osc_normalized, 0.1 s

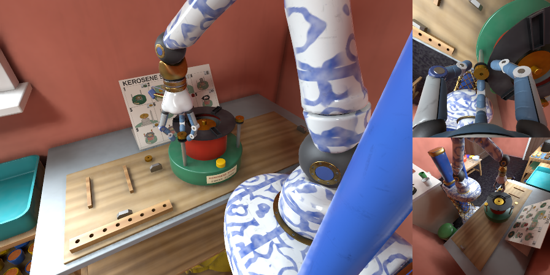R 422 160 988, 0 -1 -100, 4 -100 1, 41, tips 0 -28 147, 25 14 147, -25 14 147. Base. Camera -107 336 1366, 73 -36 -58, -46 -89 -3

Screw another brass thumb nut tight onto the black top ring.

[-0.003, 0.000, 0.000, -0.001, -0.001, 0.332, 0.42, 0.000, 0.000, 0.000, 0.000, 0.000, 0.000, 0.000, 0.000, 0.000, 0.000, 0.000, 0.000]
